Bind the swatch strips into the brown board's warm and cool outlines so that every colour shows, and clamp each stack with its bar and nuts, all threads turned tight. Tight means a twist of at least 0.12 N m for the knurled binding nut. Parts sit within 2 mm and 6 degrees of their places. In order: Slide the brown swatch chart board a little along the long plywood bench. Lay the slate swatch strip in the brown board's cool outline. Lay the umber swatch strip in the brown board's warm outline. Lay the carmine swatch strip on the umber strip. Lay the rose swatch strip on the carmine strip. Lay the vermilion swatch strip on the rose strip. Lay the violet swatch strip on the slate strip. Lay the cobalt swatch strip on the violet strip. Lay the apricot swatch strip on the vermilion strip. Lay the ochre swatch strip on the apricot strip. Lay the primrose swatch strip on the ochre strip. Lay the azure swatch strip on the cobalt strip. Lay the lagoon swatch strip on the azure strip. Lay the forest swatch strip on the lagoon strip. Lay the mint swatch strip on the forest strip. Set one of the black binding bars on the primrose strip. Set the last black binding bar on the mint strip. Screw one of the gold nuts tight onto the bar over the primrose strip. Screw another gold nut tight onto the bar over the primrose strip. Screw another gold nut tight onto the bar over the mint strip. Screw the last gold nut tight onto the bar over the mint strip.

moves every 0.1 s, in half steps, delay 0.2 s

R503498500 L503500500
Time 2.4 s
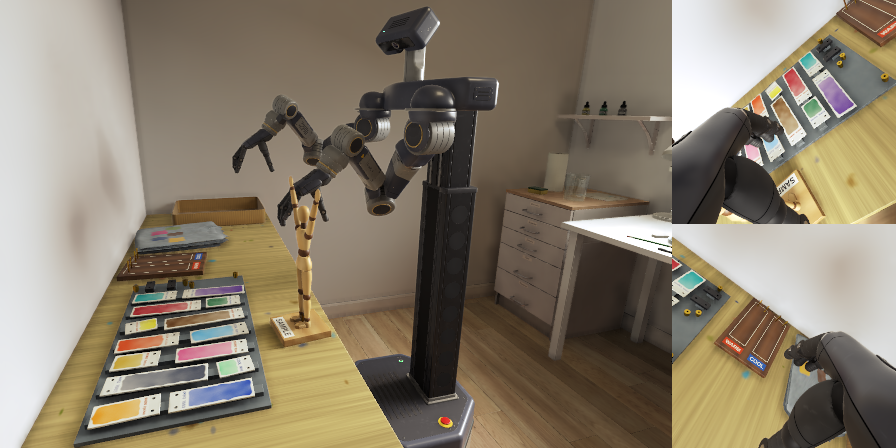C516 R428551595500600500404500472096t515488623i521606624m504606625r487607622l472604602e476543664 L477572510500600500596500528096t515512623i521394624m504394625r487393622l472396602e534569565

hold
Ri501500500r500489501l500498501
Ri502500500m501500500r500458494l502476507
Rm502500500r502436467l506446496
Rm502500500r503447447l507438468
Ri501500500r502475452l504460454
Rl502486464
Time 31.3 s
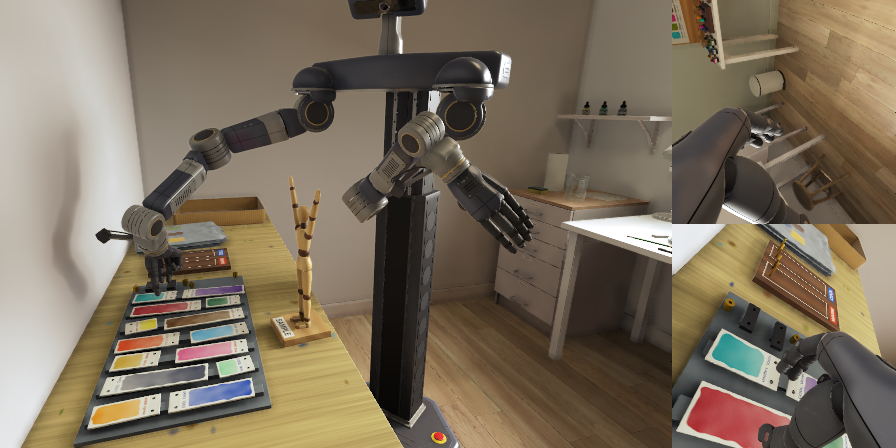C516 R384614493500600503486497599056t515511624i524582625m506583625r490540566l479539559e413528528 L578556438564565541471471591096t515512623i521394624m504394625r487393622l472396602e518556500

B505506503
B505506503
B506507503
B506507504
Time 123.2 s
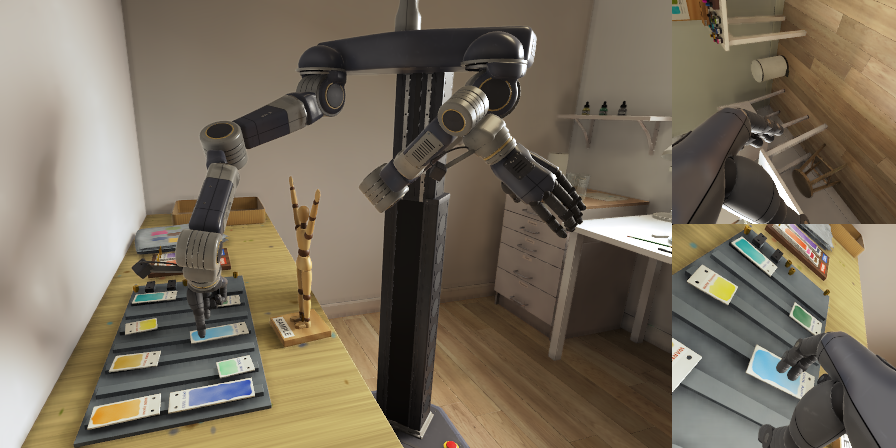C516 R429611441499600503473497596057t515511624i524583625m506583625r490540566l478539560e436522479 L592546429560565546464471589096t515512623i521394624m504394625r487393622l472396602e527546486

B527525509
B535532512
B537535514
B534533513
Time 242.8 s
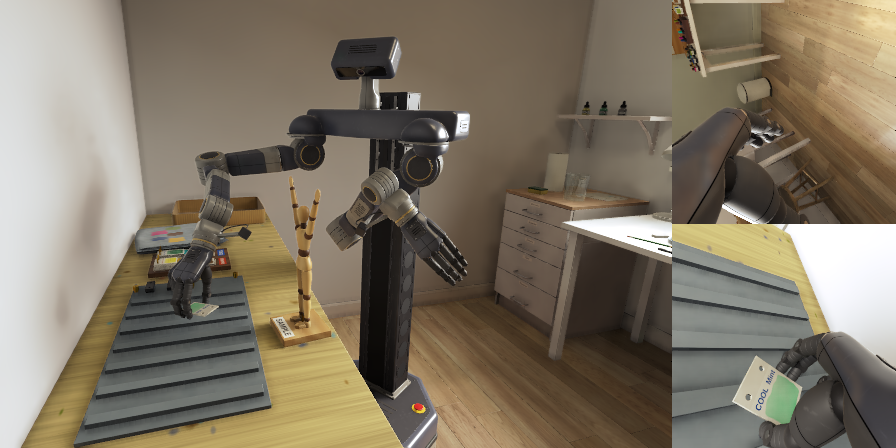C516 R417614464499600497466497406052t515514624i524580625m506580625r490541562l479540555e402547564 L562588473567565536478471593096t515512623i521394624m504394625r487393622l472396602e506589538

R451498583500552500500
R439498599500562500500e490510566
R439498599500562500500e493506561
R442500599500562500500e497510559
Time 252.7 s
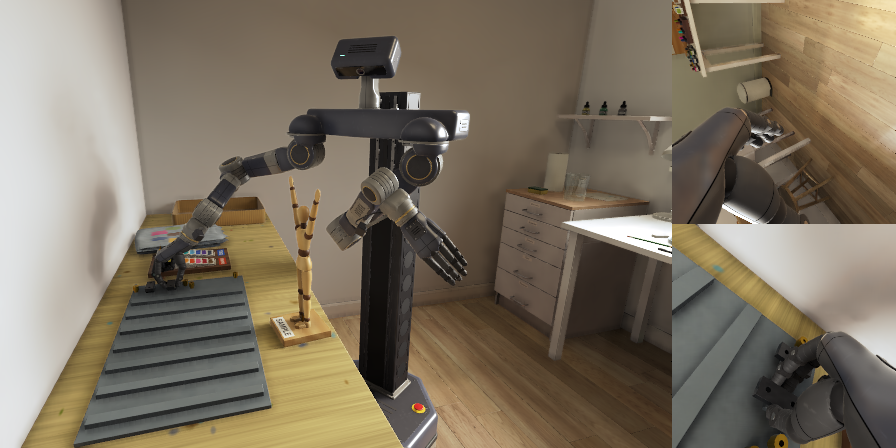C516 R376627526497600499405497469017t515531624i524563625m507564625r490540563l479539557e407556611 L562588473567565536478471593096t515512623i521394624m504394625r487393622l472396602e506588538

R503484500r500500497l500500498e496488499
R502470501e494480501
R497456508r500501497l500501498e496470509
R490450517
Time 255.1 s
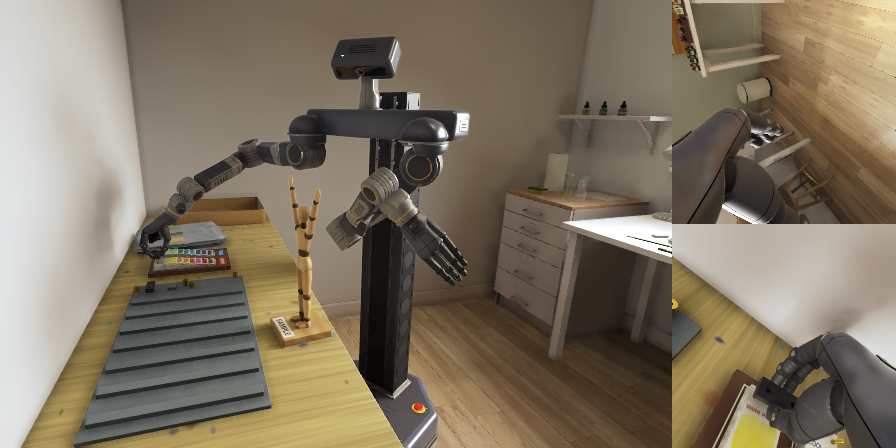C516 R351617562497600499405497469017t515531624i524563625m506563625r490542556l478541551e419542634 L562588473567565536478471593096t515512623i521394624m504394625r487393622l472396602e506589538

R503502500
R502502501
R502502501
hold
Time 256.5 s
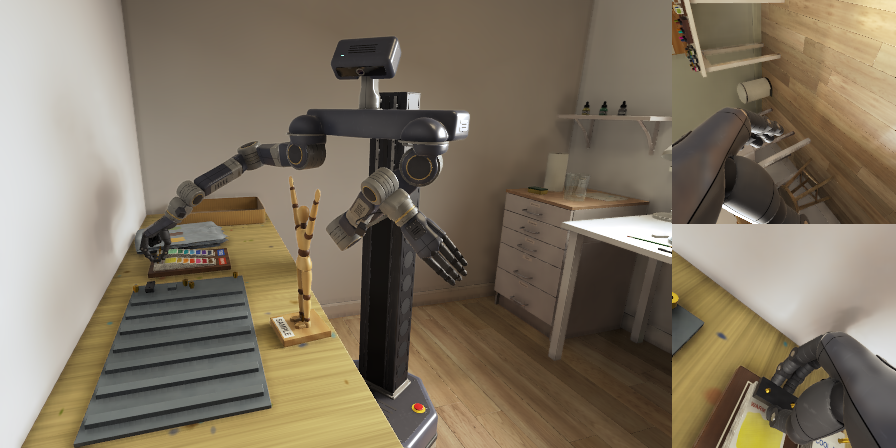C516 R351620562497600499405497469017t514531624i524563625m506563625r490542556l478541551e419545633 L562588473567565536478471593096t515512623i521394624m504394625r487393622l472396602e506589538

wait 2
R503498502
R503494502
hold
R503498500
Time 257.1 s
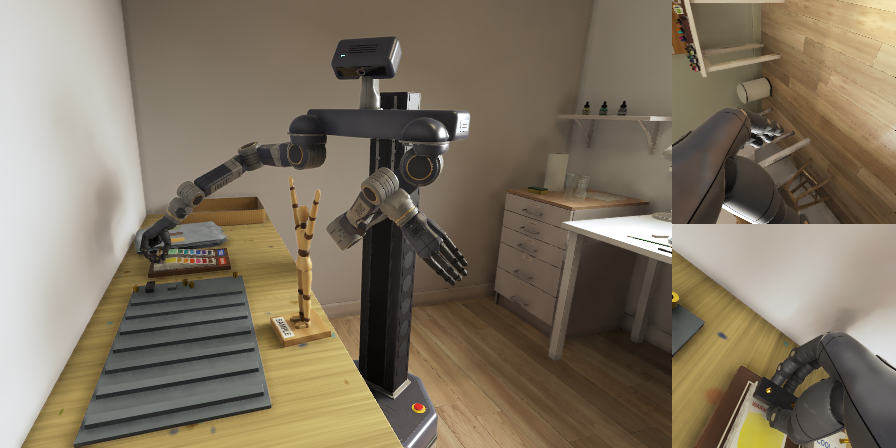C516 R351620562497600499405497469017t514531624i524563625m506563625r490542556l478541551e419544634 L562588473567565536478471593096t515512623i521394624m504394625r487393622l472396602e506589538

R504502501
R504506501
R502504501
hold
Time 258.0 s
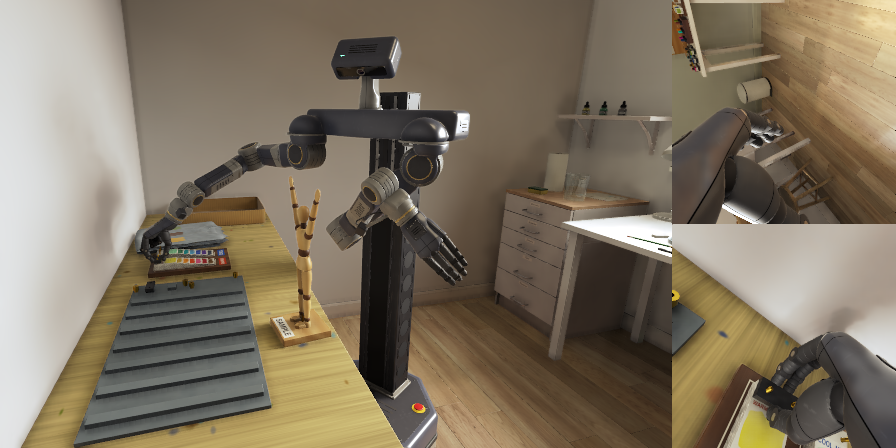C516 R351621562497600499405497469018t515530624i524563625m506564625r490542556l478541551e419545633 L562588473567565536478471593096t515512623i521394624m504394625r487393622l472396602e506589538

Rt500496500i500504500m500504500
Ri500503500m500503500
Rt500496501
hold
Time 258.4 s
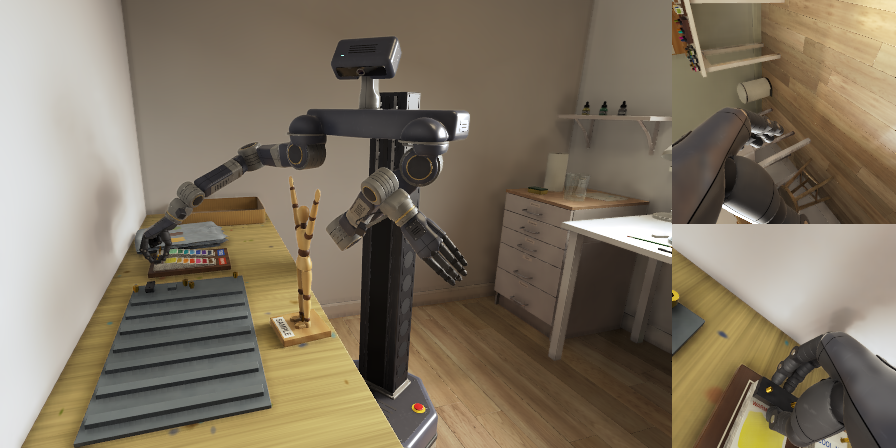C516 R351621562497600499405497469024t515528624i524567626m506568625r490542556l478541551e419545633 L562588473567565536478471593096t515512623i521394624m504394625r487393622l472396602e506589538

R504492501t500495501
R504478501e497478500
R505466489t500498500r500499502l500499501e492474494
R514468466t500501500r500497503l501497503
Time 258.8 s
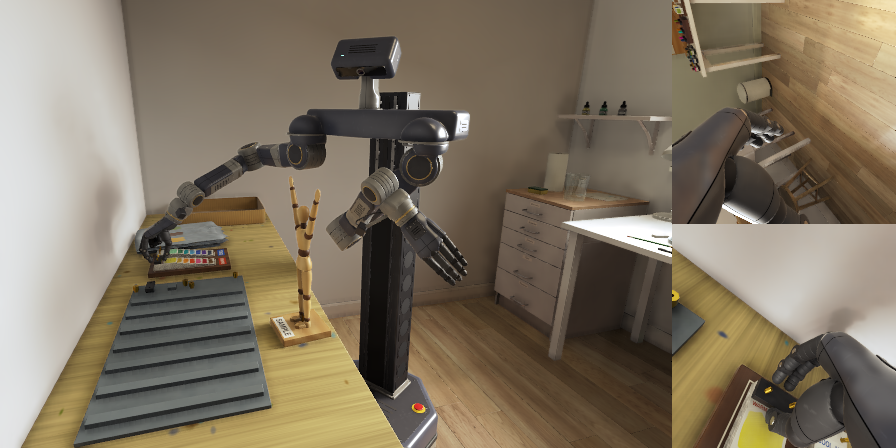C516 R351619562497600499405497469029t514524625i524568625m506568625r490542556l478541551e419543634 L562588473567565536478471593096t515512623i521394624m504394625r487393622l472396602e506589538

R524476439r500499506l500498505
R531488414r500499504
R535496402r500500503l500500503e460516439
R536498398r500500502e458514428
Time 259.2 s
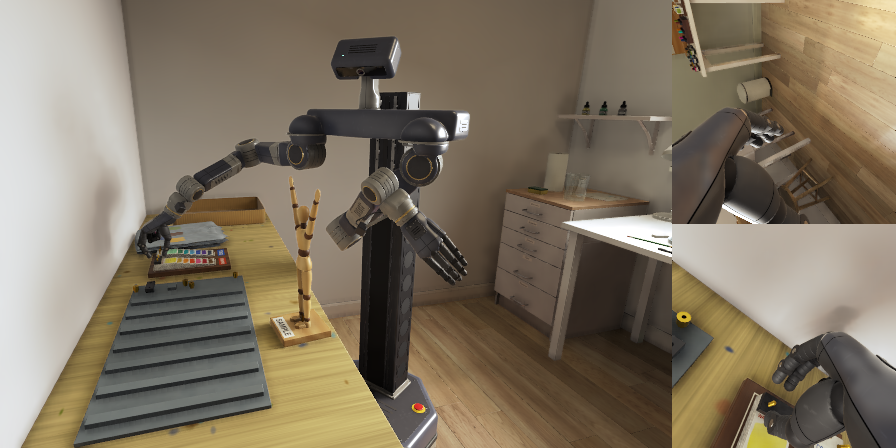C516 R355614552497600499405497469028t515525625i524568625m506568625r490540560l478539555e414543628 L562588473567565536478471593096t515512623i521394624m504394625r487393622l472396602e506589538

R534504404r500500502l501500502e462514426
R532516417500502500500r500500502e471524430
R524526441r500500502l501500502e483528448
R512532469r500500502l500500502e492522470
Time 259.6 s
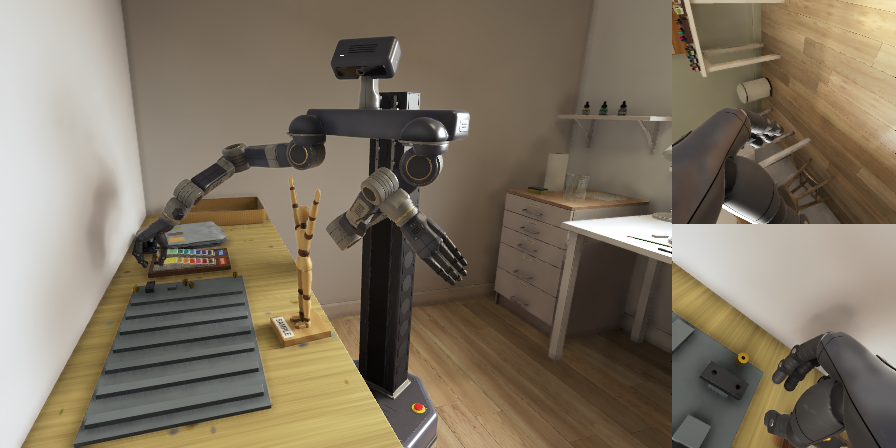C516 R361615531497600500405497469028t515525625i524568625m506568625r490540563l479539557e406547613 L562588473567565536478471593096t515512623i521394624m504394625r487393622l472396602e506589538

R505524489r500500502
R504510498
hold
hold
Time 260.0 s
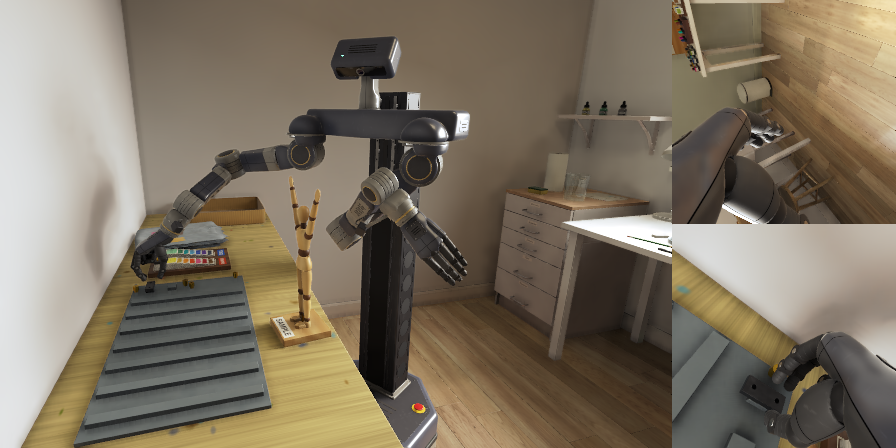C516 R363621524497600500405497470028t515525625i524568625m506568625r490540566l478539559e405550608 L562588473567565536478471593096t515512623i521394624m504394625r487393622l472396602e506589538

R496502499
R488506499
R491510499
R498514499
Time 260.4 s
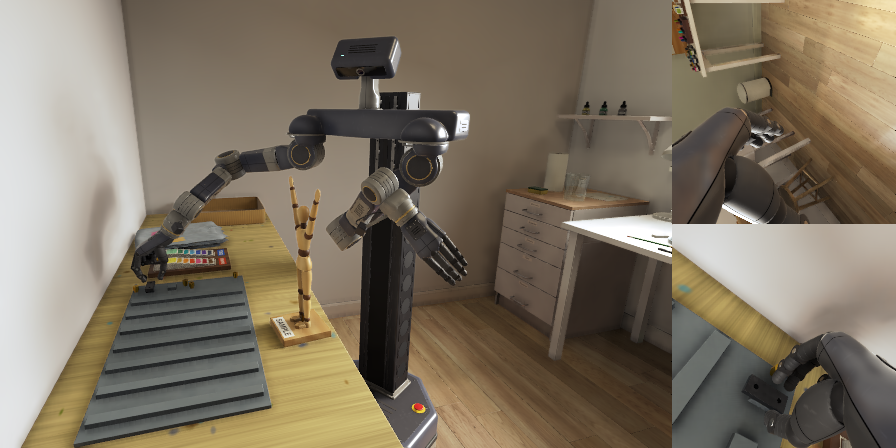C516 R362622524497600499405497470028t515525625i524568625m506568625r490540566l478539559e404551608 L562588473567565536478471593096t515512623i521394624m504394625r487393622l472396602e506589538

R503516500
R503514500
R502510501
R502506501
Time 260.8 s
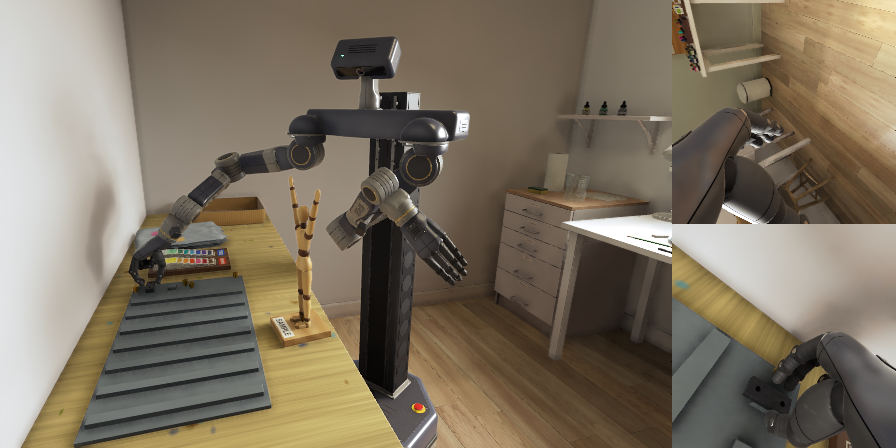C516 R362625524497600500405497470028t515525625i524568625m506568625r490540566l478539559e405553607 L562588473567565536478471593096t515512623i521394624m504394625r487393622l472396602e506589538

hold
hold
Rt500505500i500495500m500496500
Rt500506500m500495500
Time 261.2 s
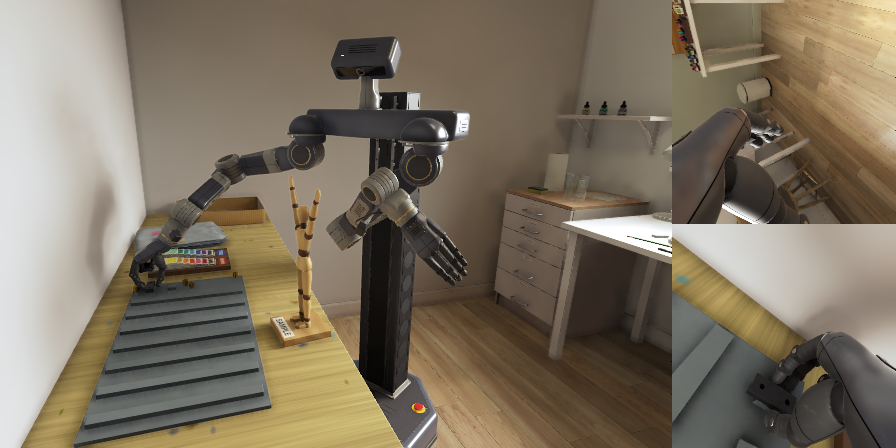C516 R361627524497600499405497470028t515525625i524568625m506568625r490540566l478539559e405554607 L562588473567565536478471593096t515512623i521394624m504394625r487393622l472396602e506589538

Ri500494500m500495500
Ri500498500
Rt501506498i499497499m500498499r500500499
Rt501512496i499495498m500496498r500500497l501500498
Rt502515495i499493497m500494497
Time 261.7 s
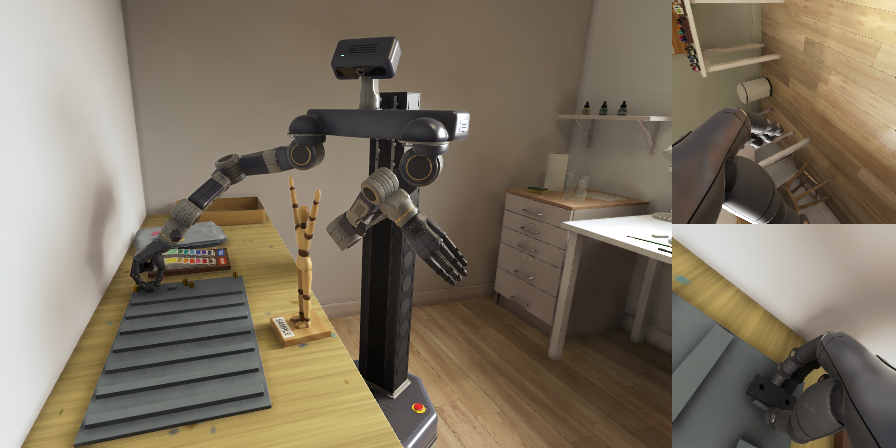C516 R361627524497600499405497470019t515529625i524563626m506564626r490540566l478539559e405554607 L562588473567565536478471593096t515512623i521394624m504394625r487393622l472396602e506589538

Rr500500497l501501497
R503496500i499492498m500493497r500500497l501500497
R503484500r500500497
R502468501r500500497l500500498e497480505
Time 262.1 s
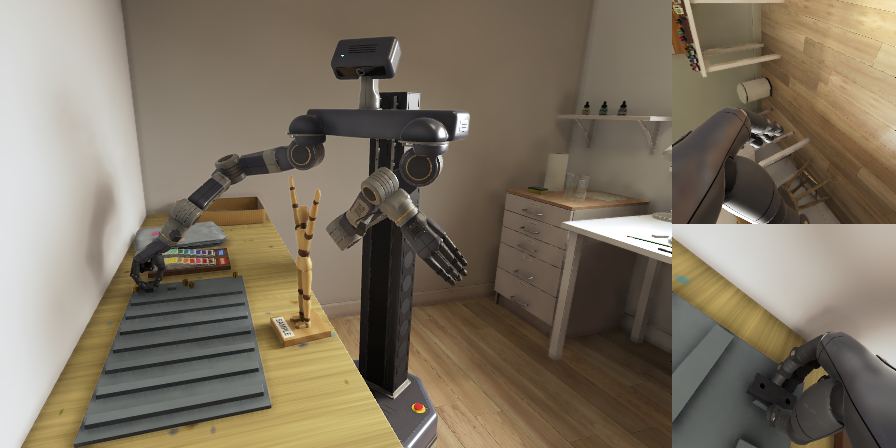C516 R361627524497600500405497470017t515531624i524563625m506564625r490540563l479539557e405553607 L562588473567565536478471593096t515512623i521394624m504394625r487393622l472396602e506589538

R503454502r500500497l500500498e496468509
R501448506e498468513
R493456527500498500500r500501498l500501498e505470528
R485470553
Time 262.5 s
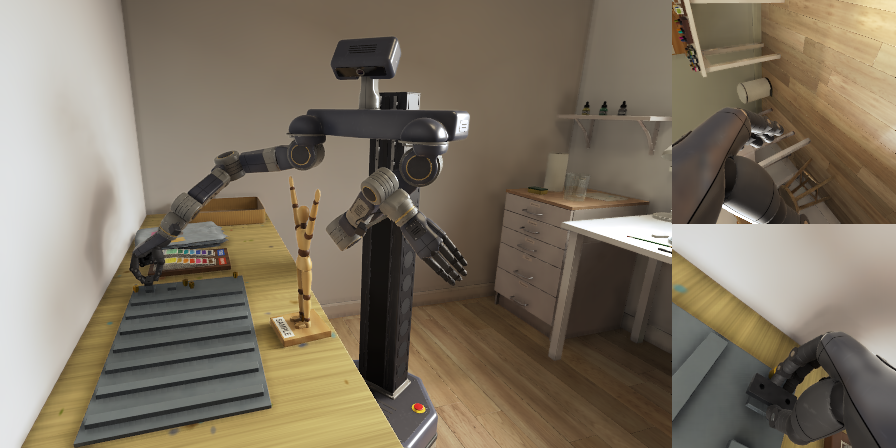C516 R361618525497600499405497470017t515531624i524563625m506563625r491540559l479539554e404548609 L562588473567565536478471593096t515512623i521394624m504394625r487393622l472396602e506589538

R479484578
R474494592r499501499l500501499
R472498595e537486568
R472498595500498500500e538480561
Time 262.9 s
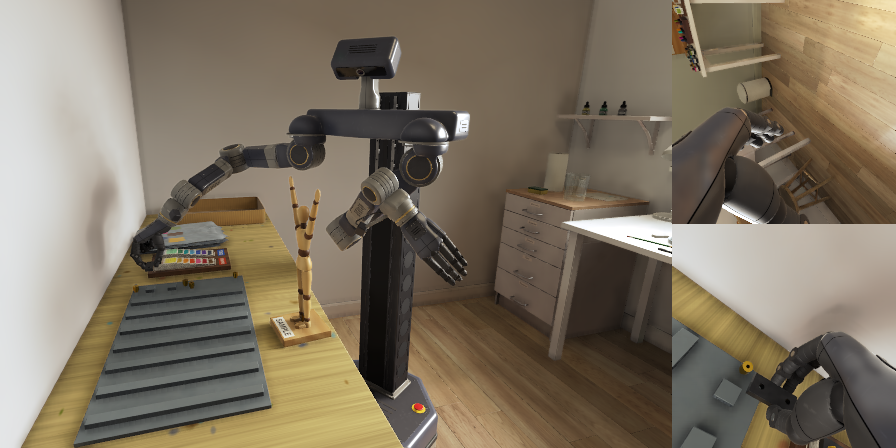C516 R357614540497600499405497469017t515531624i524563625m506563625r490541558l479540552e410544621 L562588473567565536478471593096t515512623i521394624m504394625r487393622l472396602e506589538

R472498595r500501499l500501499e536480553
R472498595e537482548
R472498595e536482543
R472498595500498500500r500501499
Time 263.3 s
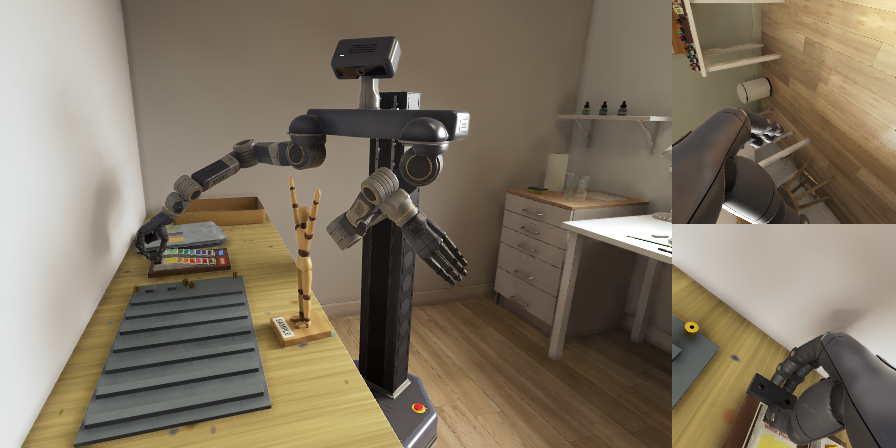C516 R350614561497600499405497468017t515531624i524563625m506563625r490542556l478542551e418540633 L562588473567565536478471593096t515512623i521394624m504394625r487393622l472396602e506589538

R474500589
R477500577
R484502557
R492504536
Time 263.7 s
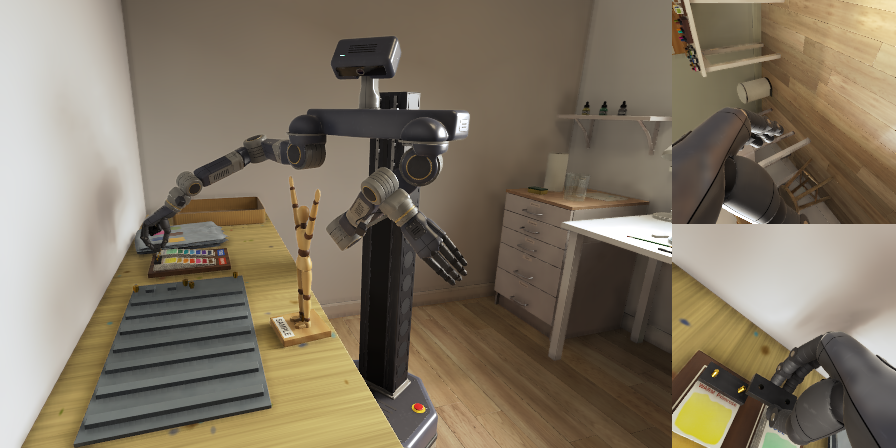C516 R344615581497600499406497467017t515531624i524563625m506563625r490543556l478542551e425538640 L562588473567565536478471593096t515512623i521394624m504394625r487393622l472396602e506589538

R498504516
hold
hold
hold
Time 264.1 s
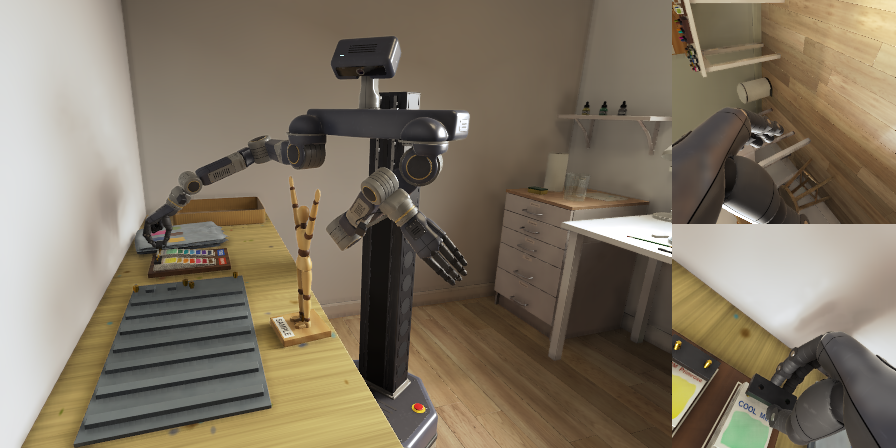C516 R343616586497600499406497467017t515531624i524563625m506563625r490543556l478542551e427539642 L562588473567565536478471593096t515512623i521394624m504394625r487393622l472396602e506589538

R502502501496504499500e498500499
R503504502492506497500
R503504502494504498500
R503504500
R503504500
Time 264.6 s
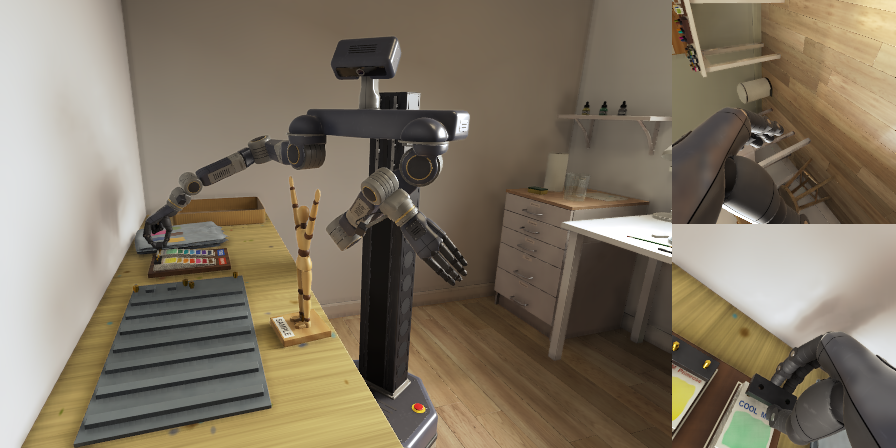C516 R343617586499600496405497470017t515531624i524563625m506563625r490543556l478542551e427540642 L562588473567565536478471593096t515512623i521394624m504394625r487393622l472396602e506589538

R503502500
R502502501
R502504501
R503502500
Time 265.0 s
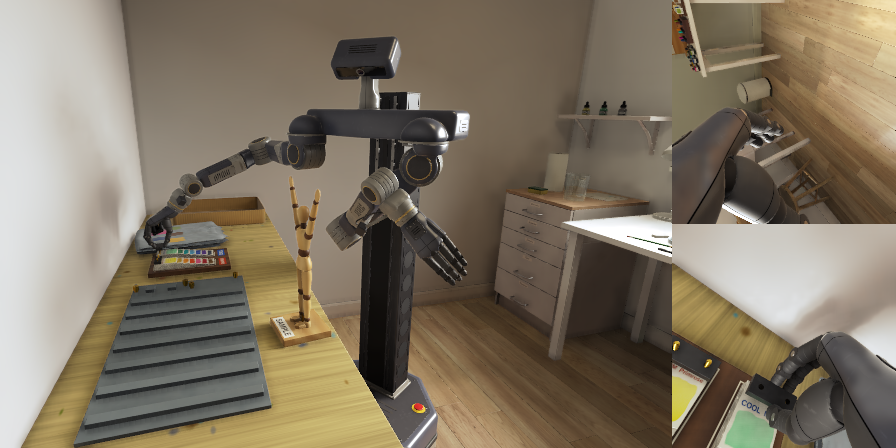C516 R343618586498600495405497470017t515531624i524563625m506563625r490543556l478542551e427540642 L562588473567565536478471593096t515512623i521394624m504394625r487393622l472396602e506589538

hold
hold
R503502500
R502506501
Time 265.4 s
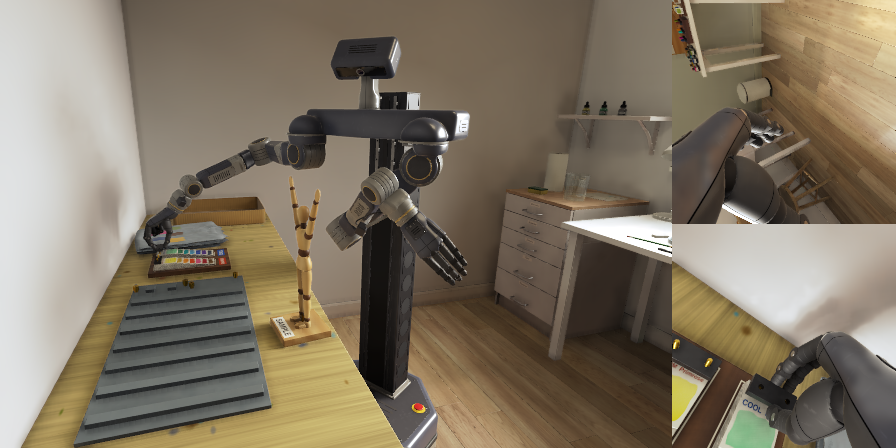C516 R343618586498600495405497470017t515531624i524563625m506563625r490543556l478542551e427541642 L562588473567565536478471593096t515512623i521394624m504394625r487393622l472396602e506589538

R502508501
R503506500
R503506500
R503504500
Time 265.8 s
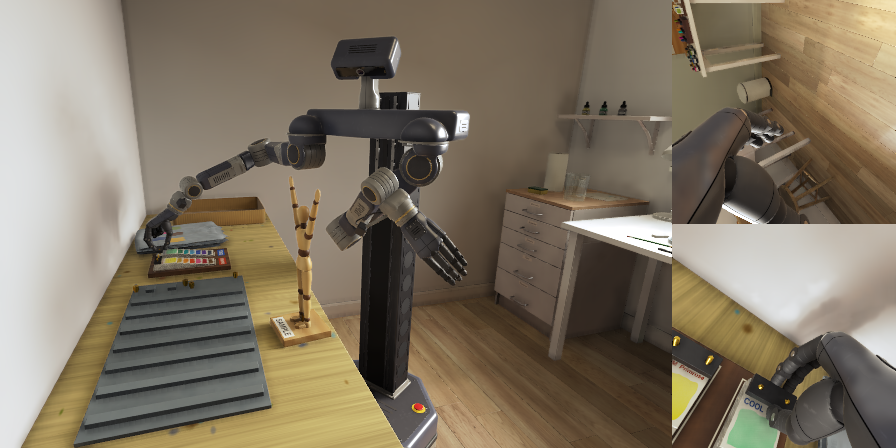C516 R343620586498600495405497470017t515531624i524563625m506563625r490543556l478542551e427542641 L562588473567565536478471593096t515512623i521394624m504394625r487393622l472396602e506589538

R503502500
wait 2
Rt500507498i499496499m500497499
Rt500499500i500499500m500499500
Rt500498500i500502500m500501500
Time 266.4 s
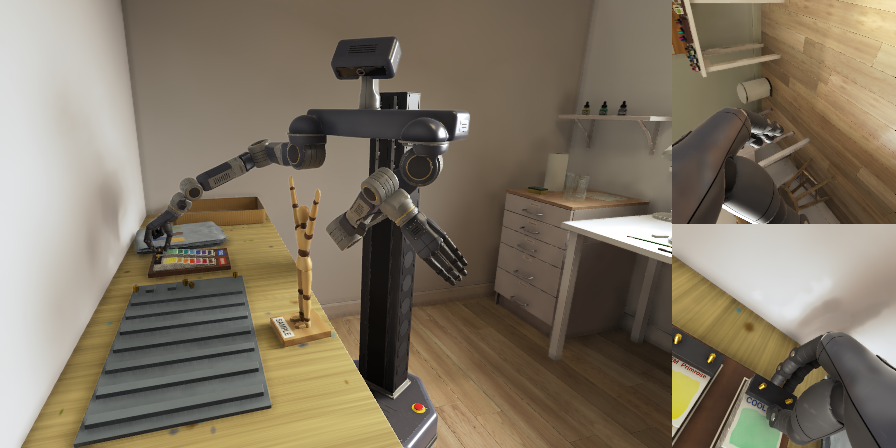C516 R343621586498600495405497470017t515531624i524563625m506563625r490543556l478542551e427543641 L562588473567565536478471593096t515512623i521394624m504394625r487393622l472396602e506589538

Rt500497500i500503500m500503500
R503500502t500497500i500504500m500504500
hold
Rm500501500
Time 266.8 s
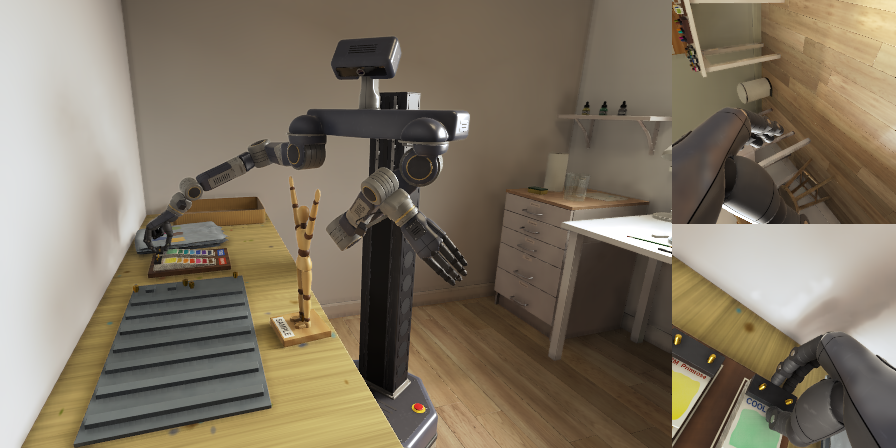C516 R343621585498600495405497470022t515529624i524565626m507566625r490543556l478542551e427543641 L562588473567565536478471593096t515512623i521394624m504394625r487393622l472396602e506589538

Rt500496501
R503492500
R503476500t500495501
R502464501t500498500i500501500r500499502l500499501
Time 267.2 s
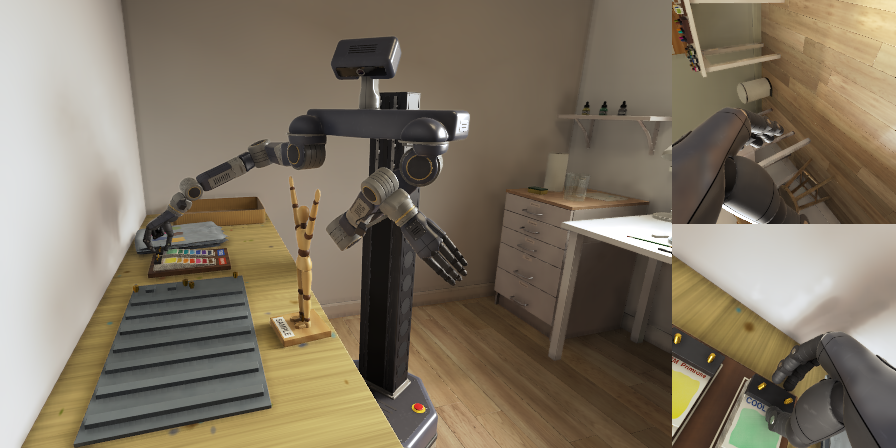C516 R343621586499600495405497470026t515527624i524568626m507568625r490543556l478542551e427542641 L562588473567565536478471593096t515512623i521394624m504394625r487393622l472396602e506589538

R502460501t500500499r500499504l501498503e502472504
R503468500t500501500r500497505l501498506
Rm500501500r500499506l500499504
hold
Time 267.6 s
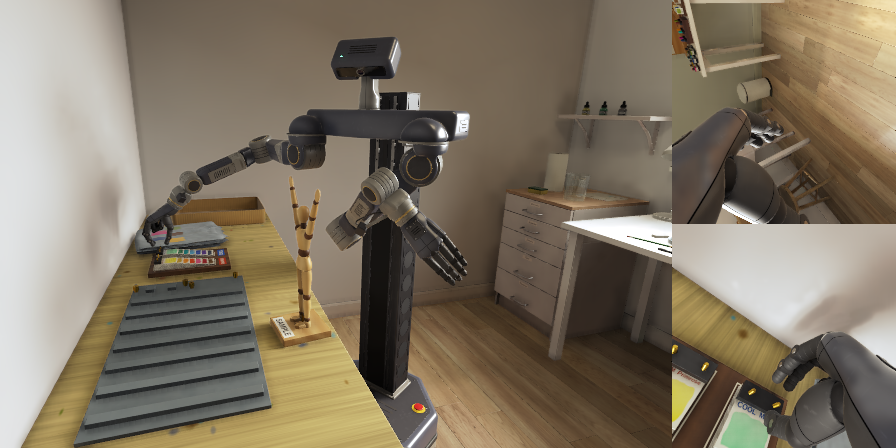C516 R343613586498600495405497470028t515525624i524568626m507568625r490540560l479540555e428538642 L562588473567565536478471593096t515512623i521394624m504394625r487393622l472396602e506589538

Rr500500504l500500502
Rr500500502
Rt500499500i500502500m500499500
Rt500491502i499511502m499492496
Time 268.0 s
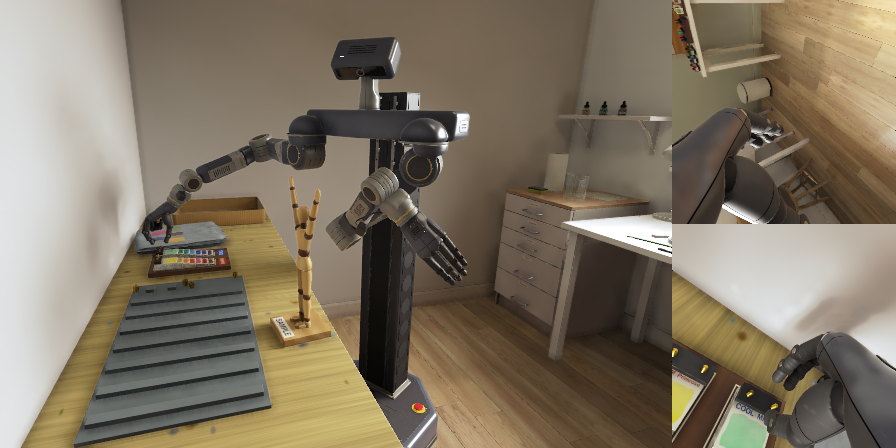C516 R343613586498600495405497470028t515526624i524569626m507569625r490540565l478540558e428538642 L562588473567565536478471593096t515512623i521394624m504394625r487393622l472396602e506589538

Rt500478502i497524502m498479478r500500501
Rt500468499i495530499m499477461l500500501
Rt500471497i492526496m502486459
Rm502495471r500500501
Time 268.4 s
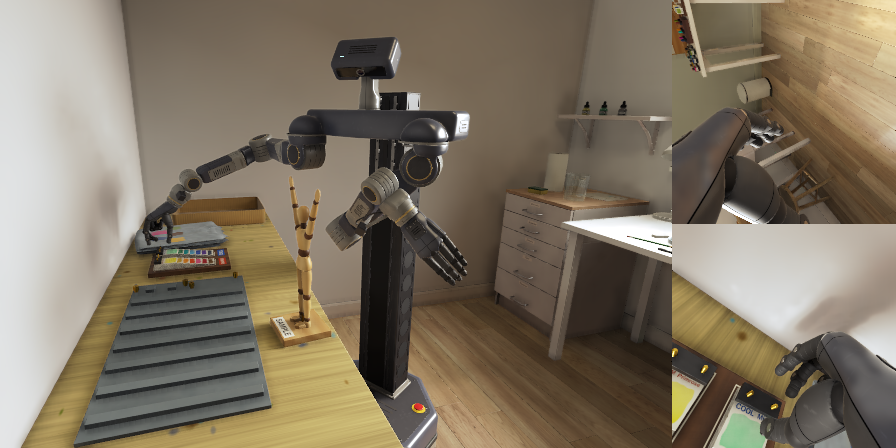C516 R343613586498600495405497470048t515507626i521591628m505548604r490540565l478540558e428538642 L562588473567565536478471593096t515512623i521394624m504394625r487393622l472396602e506589538

Rm500499487l501500501
Rm500499494
Rl501499501
hold
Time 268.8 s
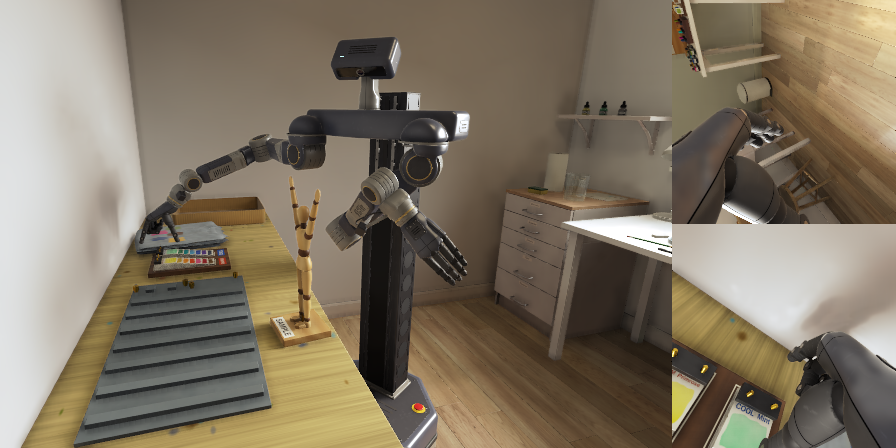C516 R343613586498600495405497470071t515488623i515605624m506544575r490540566l479539559e428538642 L562588473567565536478471593096t515512623i521394624m504394625r487393622l472396602e506589538

R508496496t500507501i500487501
R519496487t500511501i500483499
R537498472500498500500t500514501i500484497
R558498456500496500500t500511497i500487486
R574498444501494498500t500511491i501488484e507496505
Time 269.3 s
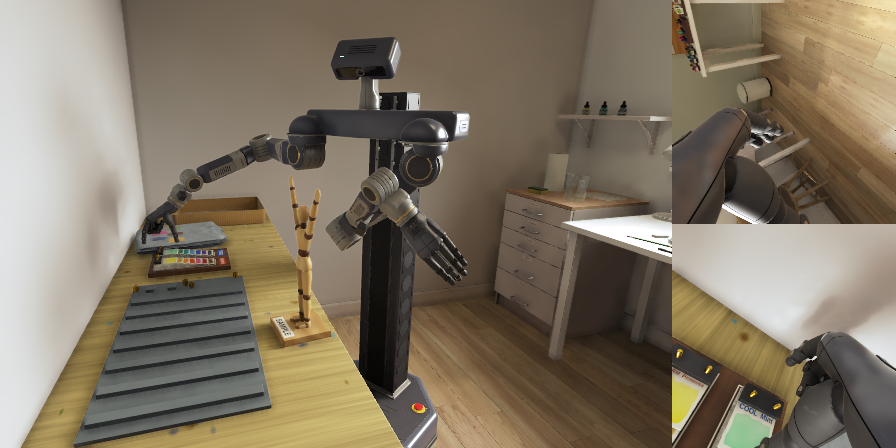C516 R347613582498600495405497469053t515499624i515589623m506544574r490540566l479539560e428537643 L562588473567565536478471593096t515512623i521394624m504394625r487393622l472396602e506589538

R581498437501494498500t501513483i501490487e503502502
R585498435503492500500t501510485i501490495e502514501
R585500435503492500500t501511490i501490499e498522499
R584500434500492500500t501511496i501495500e491522491
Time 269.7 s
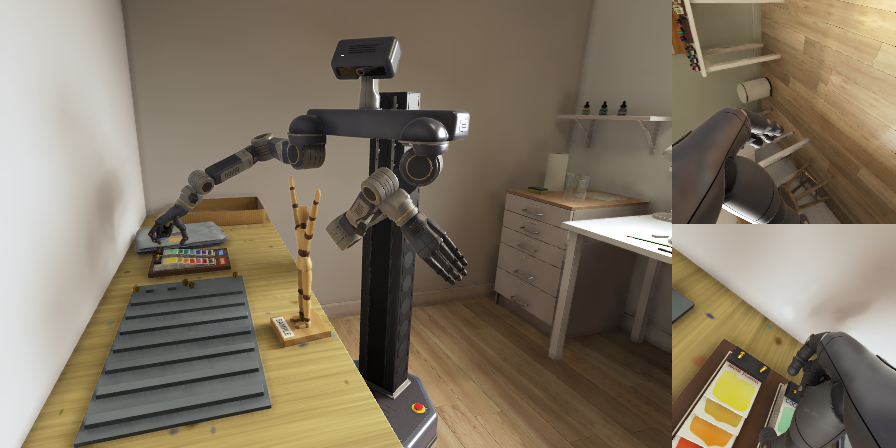C516 R361613571499600496406498466032t516513613i516576608m506544574r490540566l479539560e430538644 L562588473567565536478471593096t515512623i521394624m504394625r487393622l472396602e506589538

R585498433500492500500t501510499i501496500e486524488
R585498435501494498500t499499499i500497499e479528481
R585498435501494498500t500497500i500498500e472530470
R585500435503492500500t500499500e465530463
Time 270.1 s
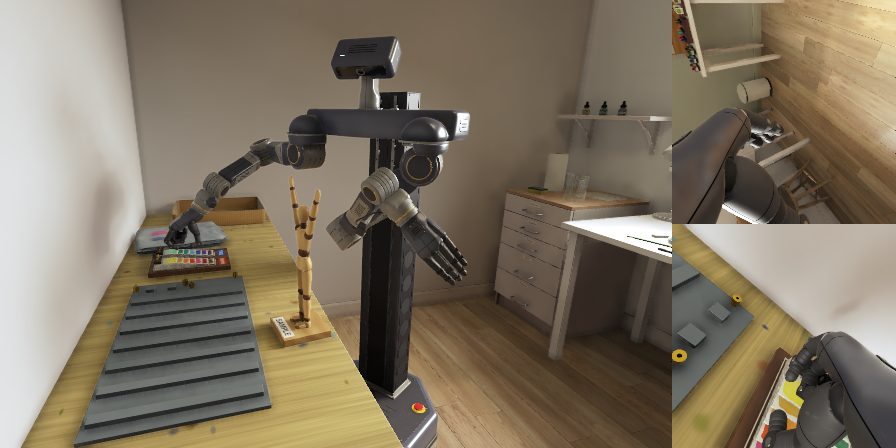C516 R379613556499600497408498460016t517525607i517568608m506544574r490540566l479539560e427544641 L562588473567565536478471593096t515512623i521394624m504394625r487393622l472396602e506589538

R585500435503492500500e460534452
R585498435501492498500t500505500e458536441
R585498433501492498500t500501499i500499499e455540429
R586498434502492501500t500504499i500496499m500500498r500500498l500501498e453540418
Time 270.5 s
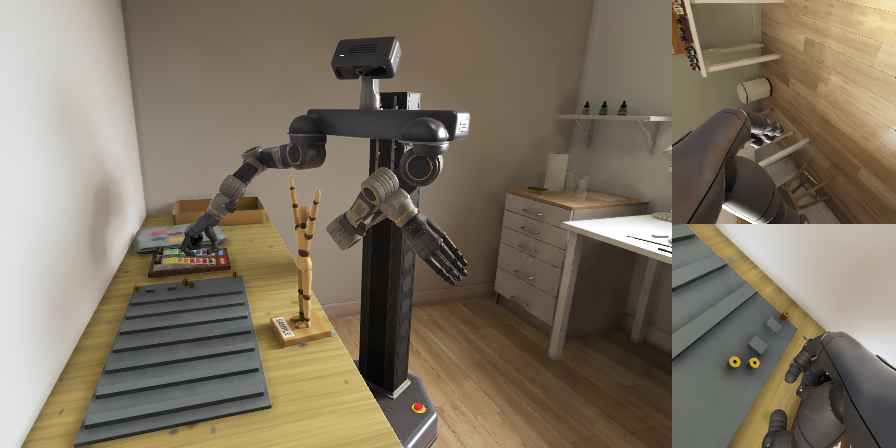C516 R397613541500600498410499455017t517523607i517567608m506543574r490540566l479539560e418552631 L562588473567565536478471593096t515512623i521394624m504394625r487393622l472396602e506589538

R585498435502492501500t500501500i500499500m500500501r499500500l500501500e457540406
R581500437503494500500t500503499i500497499m500500499r500500499l500500499e462540397
R576500441501494498500t501501501i500502501m500500501r500500501l500500501e474538398
R564500452e485530411
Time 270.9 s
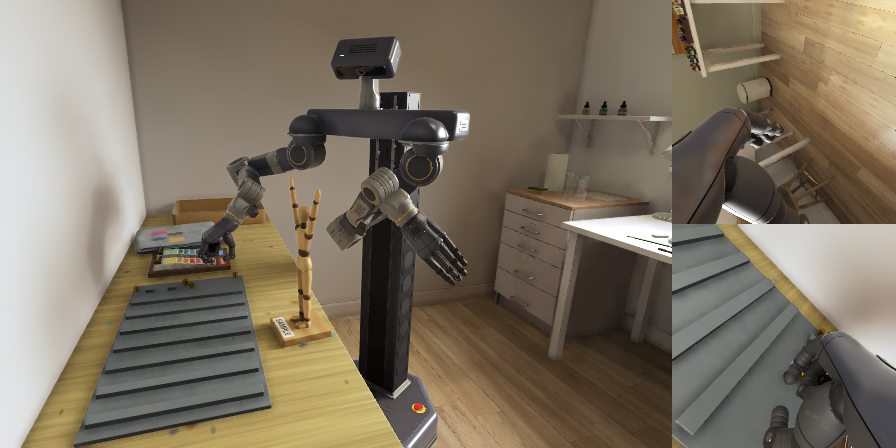C516 R415613527500600499413499450013t517526606i518565607m506543574r490540565l479540559e409561611 L562588473567565536478471593096t515512623i521394624m504394625r487393622l472396602e506589538

R545498468500498500500m500500501l500500501
R527498482t500499500
R512500494
R504500498
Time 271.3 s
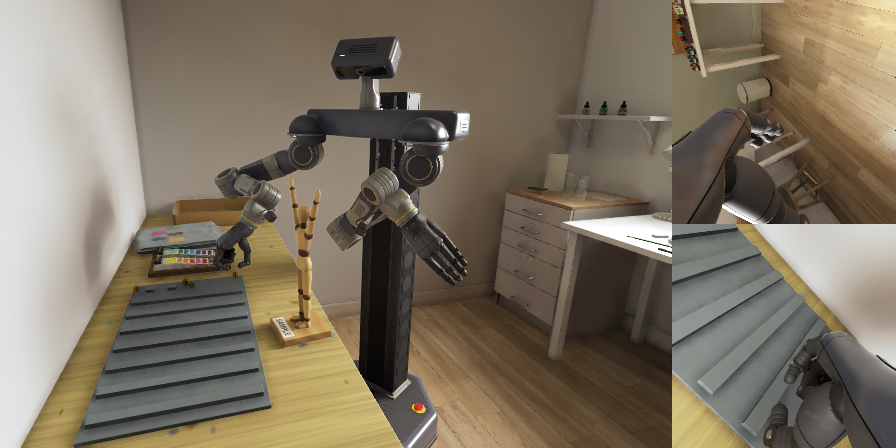C516 R427613517500600500414500448013t518527607i518567608m506543574r490540566l479539560e406566596 L562588473567565536478471593096t515512623i521394624m504394625r487393622l472396602e506589538

hold
hold
hold
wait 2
R500500500
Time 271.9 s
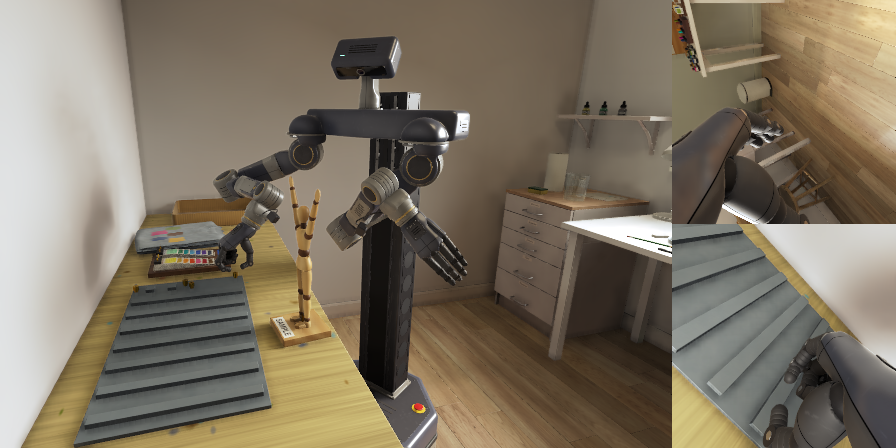C516 R428613517500600500414500448014t518527606i518567608m506543574r490540566l479539560e406566596 L562588473567565536478471593096t515512623i521394624m504394625r487393622l472396602e506589538

hold
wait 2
B497496498
B490487493
B481474487
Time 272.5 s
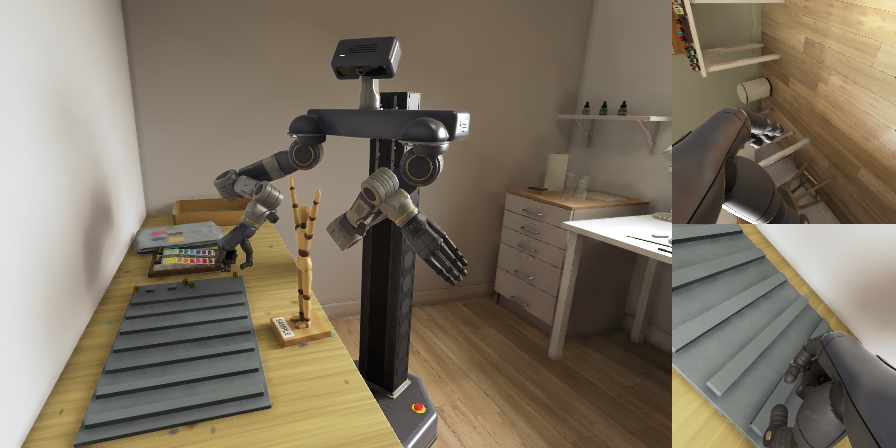C516 R427613517500600500414500448014t518527606i518567608m506543574r490540566l479539560e406566597 L562588473567565536478471593096t515512623i521394624m504394625r487393622l472396602e506589539

B474464483
B471460481
B473464482
B481474487
